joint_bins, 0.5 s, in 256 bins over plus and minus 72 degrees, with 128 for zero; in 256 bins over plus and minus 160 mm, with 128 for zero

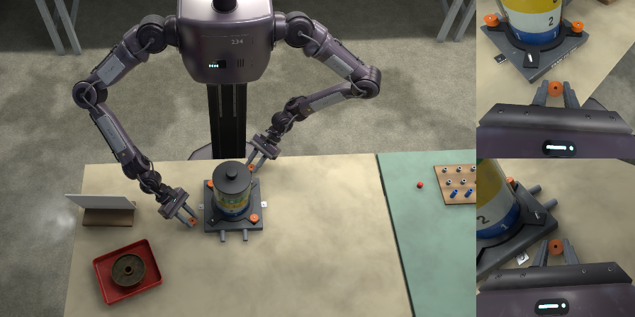R joints 24 54 -68 89 -15 5 -140, 469 -143 25, 43 64 -64, 83 -56 0, 27. L joints 31 56 -122 112 40 -17 -144, 252 82 27, 51 -57 -64, -74 -67 0, 28. Torso joints 809. Base. Camera 1251 -11 1643, -54 2 -84, 4 100 0

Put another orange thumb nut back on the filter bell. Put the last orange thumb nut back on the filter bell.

144 124 128 138 107 123 130 0 145 139 138 144 105 117 139 0 128 128 128 128
